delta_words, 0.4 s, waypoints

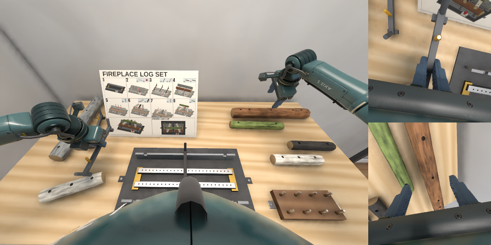R 405 372 515, 17 92 35, 1 -35 94, 72. L -311 422 298, -1 95 32, 100 1 -1, 12. Base. Head 2 46. Camera 528, 0 72 70, 100 0 0

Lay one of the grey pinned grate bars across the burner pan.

R right 0 L right 137 down 14 near 64 tipaway 0 close 12 B500500500
